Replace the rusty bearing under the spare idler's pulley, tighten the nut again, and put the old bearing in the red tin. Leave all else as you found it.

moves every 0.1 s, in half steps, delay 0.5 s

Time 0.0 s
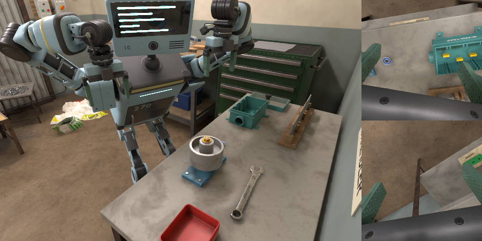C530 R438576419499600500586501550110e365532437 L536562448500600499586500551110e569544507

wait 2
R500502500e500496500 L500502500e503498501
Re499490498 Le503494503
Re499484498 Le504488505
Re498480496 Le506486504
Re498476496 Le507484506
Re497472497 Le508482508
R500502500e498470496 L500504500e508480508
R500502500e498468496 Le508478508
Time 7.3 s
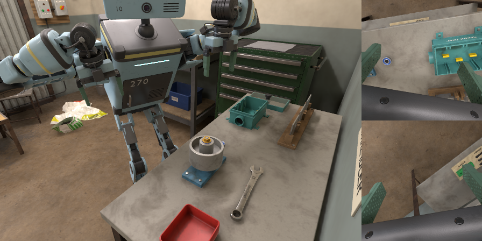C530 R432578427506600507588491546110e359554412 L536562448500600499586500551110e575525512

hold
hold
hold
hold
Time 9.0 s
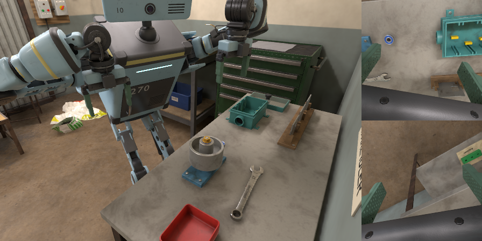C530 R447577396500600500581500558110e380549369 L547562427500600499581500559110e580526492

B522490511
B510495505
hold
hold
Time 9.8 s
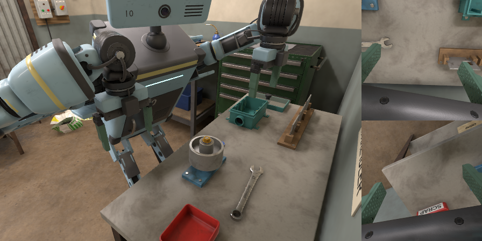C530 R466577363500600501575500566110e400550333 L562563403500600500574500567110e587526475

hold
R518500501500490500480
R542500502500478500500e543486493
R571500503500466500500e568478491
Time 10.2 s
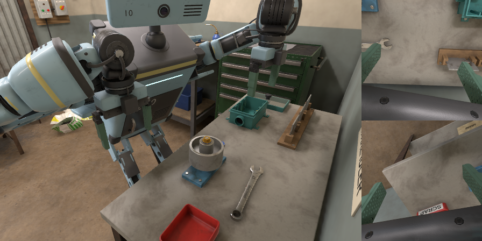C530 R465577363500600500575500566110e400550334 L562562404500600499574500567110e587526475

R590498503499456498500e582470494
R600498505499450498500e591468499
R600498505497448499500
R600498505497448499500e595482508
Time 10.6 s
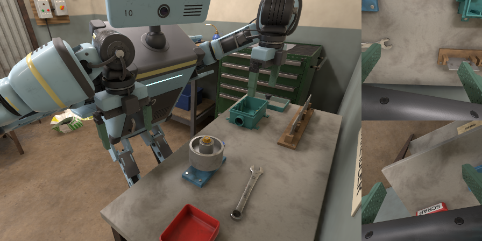C530 R468577364500600501571500570094e404548333 L562562404500600499574500567110e587526475

R595498503499452498500e584478514
R575498503499462498500e562484513
R548498501499476498500
R524500501499488498500
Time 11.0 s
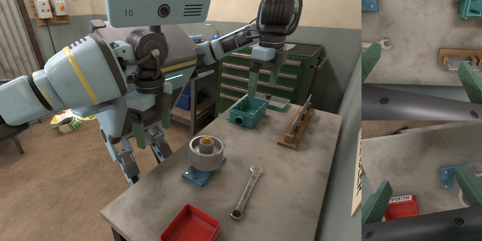C530 R488576364500600500544500590090e424543332 L562562404500600500574500567110e587526475

hold
hold
hold
R516500491500484500460 L484500494500514500460
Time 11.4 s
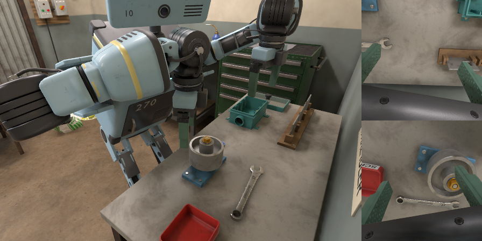C530 R506576365500600500513500599090e438540334 L562562404500600499574500567110e587525475

R535500481500466500460 L465500484500530500500
R556500468500446500460 L443500474500550500500
R572502459500430500470e549490518 L427500466500566500500
R581502455500420500500e556486524 L415500462500574500500
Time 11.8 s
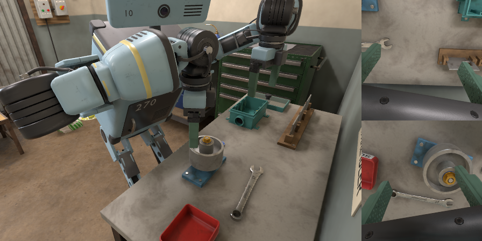C530 R508576365500600500510500599090e439540335 L562562404500600499574500567110e587526475

R583500454497418499500e566500527 L412500461500576500500
R583508456497418499500e569510529 L412500461501578502500
R578522458499424498500e564516529 L415506462501576502500
R555552470499446498500e539528516 L433528470500560500500
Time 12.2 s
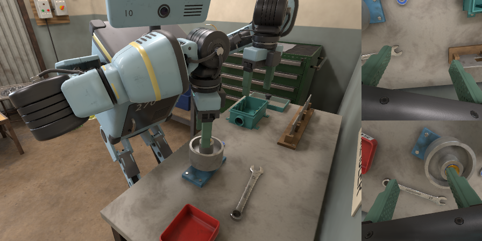C530 R517576360500600500479500598053e448540337 L553562400500600499590500543070e584526466

R528576484497472499500 L452550479500540500500
R510568493497490499500 L476550490498520501500
R502546499 L493540499e505514496
R500522500 L500520500
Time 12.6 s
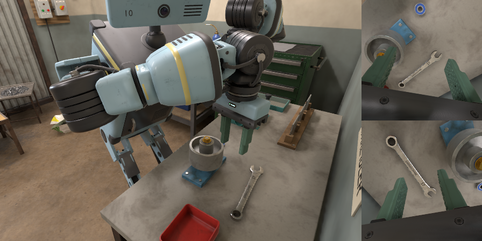C530 R535577351499600501427499568044e462542343 L533562392500600500599500486070e575526451

L500506500500500500500
hold
hold
R502522504500500500491
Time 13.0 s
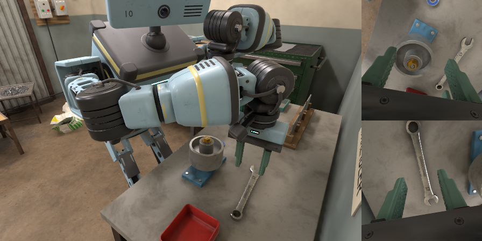C530 R540590347500600500415500553044e464549343 L525571388500600500592500461070e574531446

R504544505
R504566505500498500500
R505572502
R503570501e497530497
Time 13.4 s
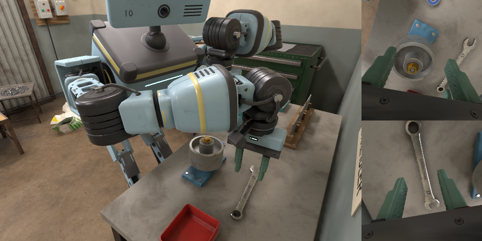C530 R540592347500600500415500553044e464549342 L525573388500600500592500461070e574531446

R501558502
R498544501
R500530500
R500514500
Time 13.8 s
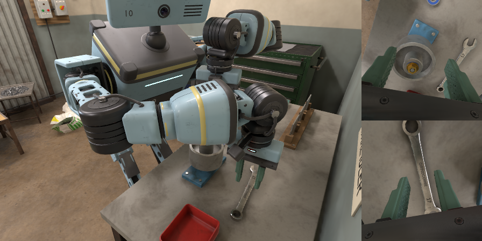C530 R541605348500600500415500552035e465556342 L525573388500600500592500461070e574531446

R500510500
hold
hold
R500510500500500500464
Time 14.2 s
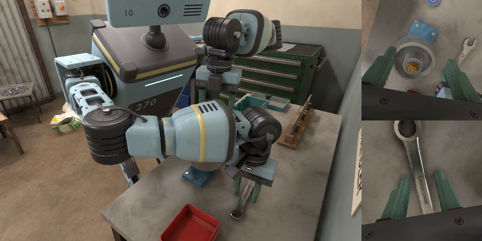C530 R541614348500600500415500553036e464560342 L525573388500600500592500461070e574531446

hold
hold
hold
hold
hold
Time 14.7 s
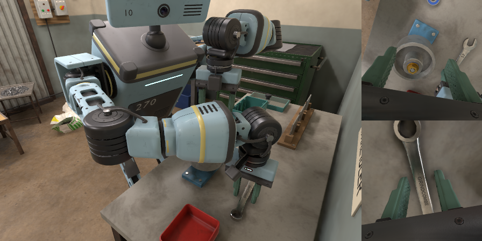C530 R541614348500600500415500553035e465560342 L525573388500600500592500461070e574531446

R502500499
R502480499
R504452498
R502424499
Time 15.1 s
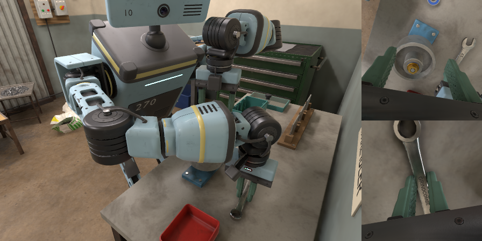C530 R541614349500600500415500553016e465560342 L525573388500600500592500461070e574531446

R500412500e502452506 L499500503
R500410500e506450508
R497412499500502500500e499454509
R491414499502504499500e496454506
R470426500502512499500
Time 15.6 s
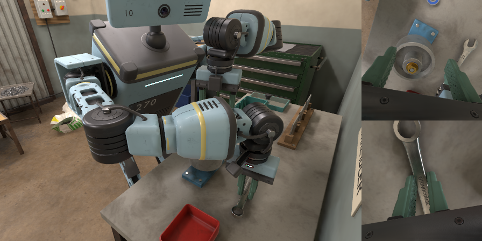C530 R541608348500600500415500552016e465556342 L525573388500600500592500461070e574531446

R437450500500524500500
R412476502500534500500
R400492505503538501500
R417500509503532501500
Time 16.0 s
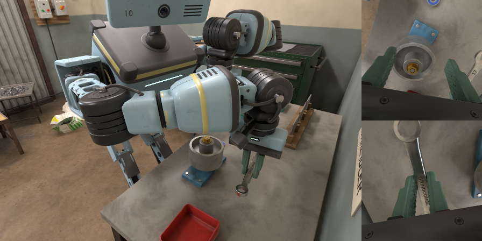C530 R541588348500600500415500553016e465546344 L525573388500600500592500461070e574531446

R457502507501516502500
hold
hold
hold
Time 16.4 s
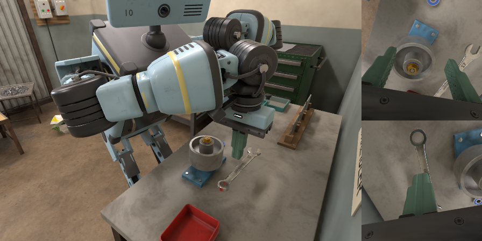C530 R526579349501600500427501569000e449543337 L525573388500600500592500461070e574531446

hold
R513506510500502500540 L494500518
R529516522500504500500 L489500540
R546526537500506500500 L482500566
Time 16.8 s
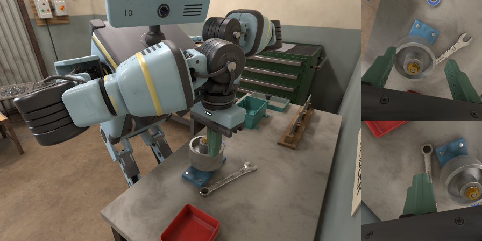C530 R518579350500600500435500576000e445543335 L525573388500600500592500461070e574531446

R558532545500506500500 L475500580
R565536551500508500500 L478500570
R565538551500508500500e563508532 L486498549e509488522
R564538549500508500500 L493500525
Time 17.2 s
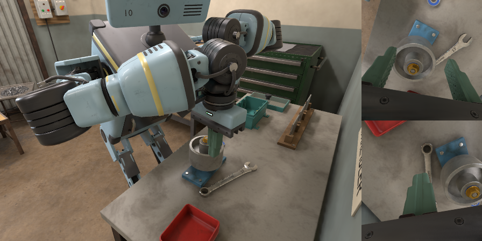C530 R520580351500600500436500577007e448544336 L524573390500600500592500461070e575531448

R561534546499508498500
R548526536499506498500
R532518524500504500500
R514510513
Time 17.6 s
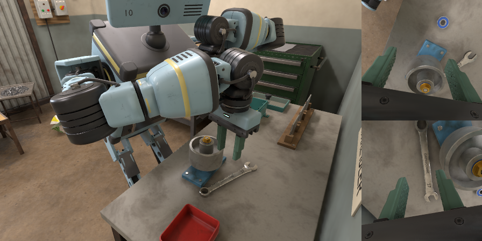C530 R533587361500600500440500580040e462546341 L519573405500600499592499461070e579529454

hold
hold
hold
R500518500499498498496
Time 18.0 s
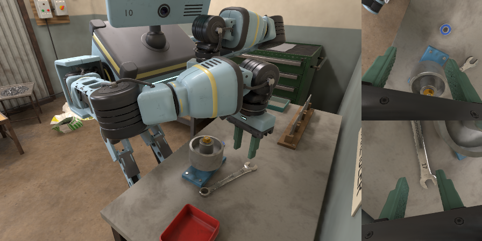C530 R544594370500600500444500583040e472549348 L519573407500600499592500461070e579529454

R499538503
R499556503500498500500e498526494
R499564503500498500500e498526496
R498560501500498500500
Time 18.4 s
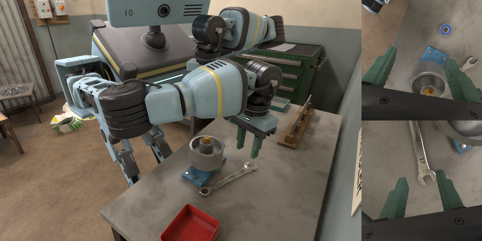C530 R545594371500600500444500583040e473549348 L519573407500600500592500461070e579529454

R500548500
R498538501
R500524500
R500512500
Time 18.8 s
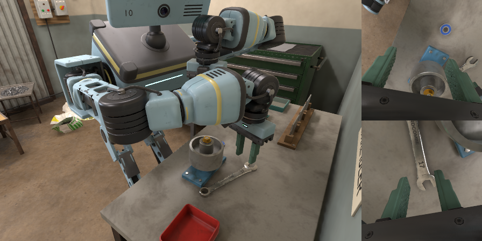C530 R545604371500600500443500582036e472555347 L519573407500600500592500461070e579529454

hold
hold
R500502500500500500464
hold
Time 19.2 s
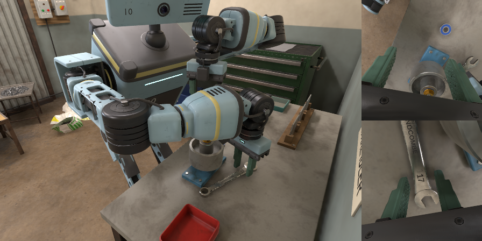C530 R545613371500600500443500582036e472559347 L519573407500600500592500461070e579528454

hold
hold
R503494497500496500500
R506484493500492500500
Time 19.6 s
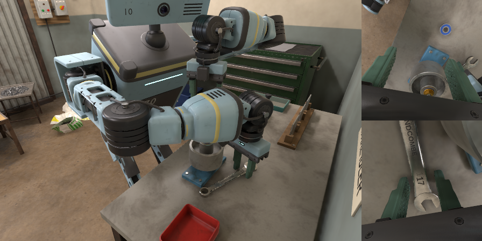C530 R545614371500600500443500582031e472559347 L519573407500600500592500461070e579528454

R512480488499480498500
R521488483500464500500
R526496478500456500500
R526502478500456500500
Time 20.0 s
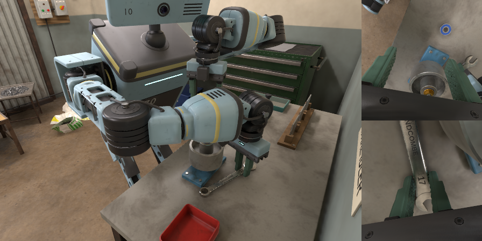C530 R545614371500600500442500581021e472559347 L519573407500600500592500461070e579528454

R518508481497466499500
R509514492497482499500
R503514497
hold
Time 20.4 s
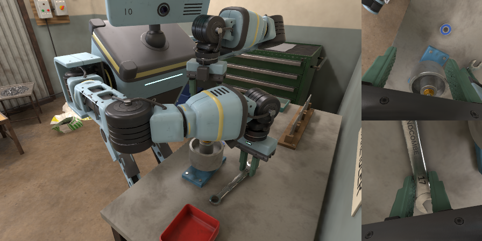C530 R549611368500600501424500566021e474559349 L519573407500600500592500461070e579528454

hold
hold
R500500500502500499515
hold
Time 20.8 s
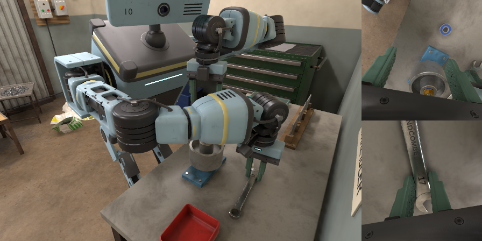C530 R552614365500600500415500553021e476560350 L519573407500600500592500461070e579528454

hold
hold
R495496493 L504500490
R487490479e488488488 L509500470
R477488460e478486479 L515500448
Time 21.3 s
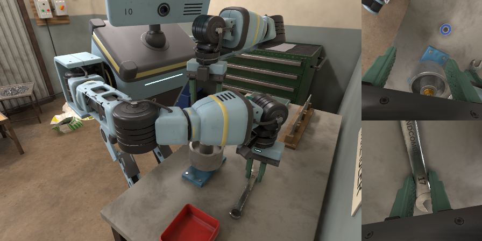C530 R552614365501600500415500553031e476560350 L519573407500600500592500461070e579528454

R465494443e462494471 L522500428
R464496439500498500500 L523500425
R467504449 L518502440
R476508464 L513502464500500500500
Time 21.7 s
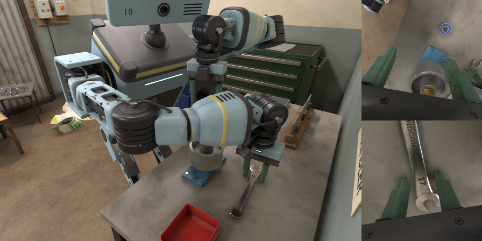C530 R551613364501600500415500553036e475559349 L520573406500600499592500461070e579529453

R484512478 L506500484
R493512488 L501500497
hold
hold
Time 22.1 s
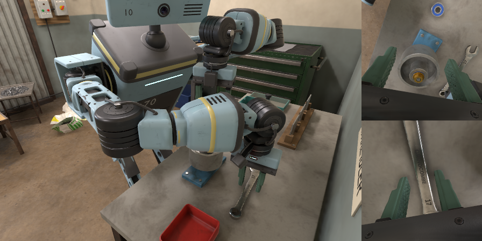C530 R544612353501600500415500552036e466559343 L524573391500600500592500461070e575531447

R500502500
hold
R500502500498500501464
hold
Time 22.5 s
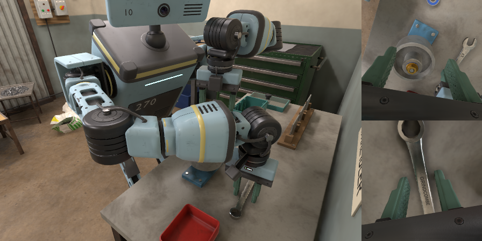C530 R541614348501600500415500552036e464560342 L525573388500600500592500461070e574532446

R500502500500500500500
hold
hold
hold
R502490499
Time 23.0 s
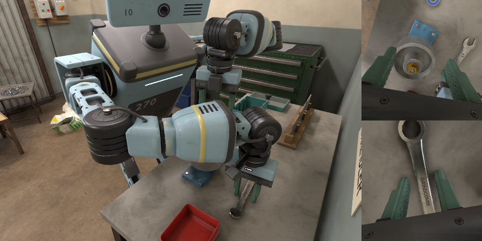C530 R541614348500600500415500552021e465560342 L525573388500600500592500461070e574532446

R502470499
R502444499
R500424500e502456504
R501410502
R500408500
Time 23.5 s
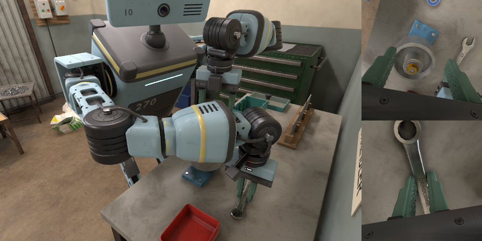C530 R541614348500600500415500552016e465560342 L525573388500600500592500461070e574532446

R495410498500502500500
R482414494500506500500
R458432487502516499500e464462487
R426460479502526499500
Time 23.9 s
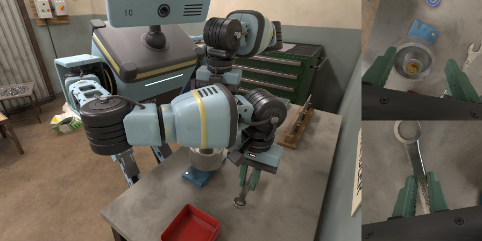C530 R541598348500600500415500552016e465552342 L525573388500600500592500461070e574532446

R404484478502534499500
R395494483501538502500
R394498497501540502500
R395500514503542501500e401500477
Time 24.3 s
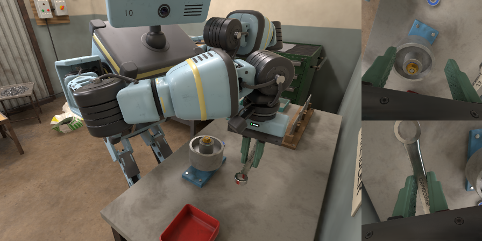C530 R539582348500600500416500555016e464545343 L525573388500600500592500461070e574532446

R398500530503542501500e407496485
R402500546503542501500e416496492
R411498562501542502500e427496496
R421498575501540502500e442492501
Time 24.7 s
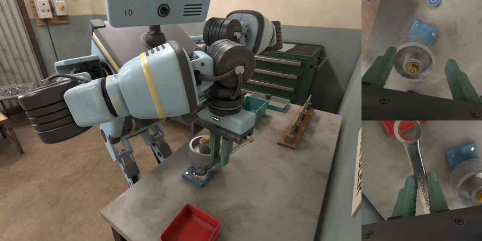C530 R518578344500600499433501575016e446543336 L525573388500600500592500461070e574532446

R431506579503536501500e453494502
R439516578503532501500e464496502
R458526559502524499500
R480538530502512499500
